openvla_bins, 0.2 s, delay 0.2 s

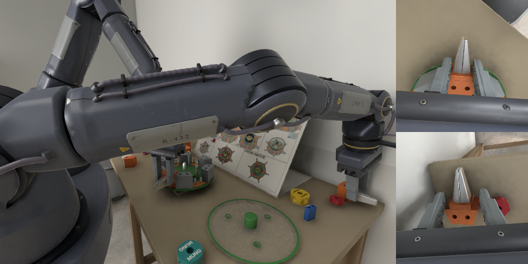R 411 150 475, 20 93 30, -85 32 -42, 47. L -90 124 495, 1 97 24, -88 -10 45, 29. Base. Camera 300, -2 -97 -24

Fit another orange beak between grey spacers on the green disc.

128 128 128 128 128 128 17 128 128 128 128 128 128 0 128 128 128
